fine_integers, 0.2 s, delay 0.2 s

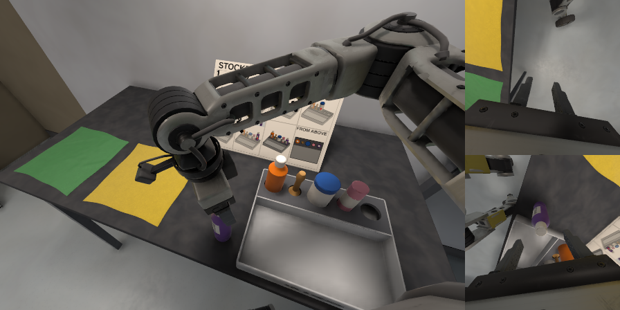R 308 -31 176, 3 -20 -98, 98 18 0, 80. L 291 380 223, 0 0 -100, -87 50 0, 40. Base. Camera 118 -15 511, 67 -13 -73, -19 -98 0
30804,-3066,17589,19097,22868,-2014,8039,29124,38021,22310,15683,-27220,55,3967,0,0,0

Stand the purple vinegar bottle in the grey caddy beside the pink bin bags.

30789,-3043,16775,19098,22889,-1959,8039,29136,38003,22305,15686,-27216,66,3967,-12,3,-1
